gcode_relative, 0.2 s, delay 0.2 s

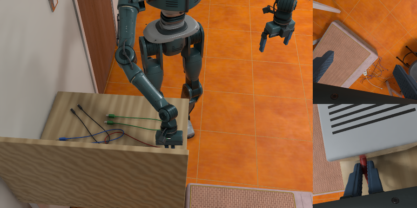R 670 -289 868, 43 -13 -89, -44 -89 -9, 11. L 480 265 1159, 0 0 -100, 0 100 0, 110. Base. Camera 1384 -591 2162, -60 21 -77, 36 93 -2

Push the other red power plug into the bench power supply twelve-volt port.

T1 G91 G1 X0.0 Y0.0 Z0.0 A0.0 B0.0 C0.0 S22.9
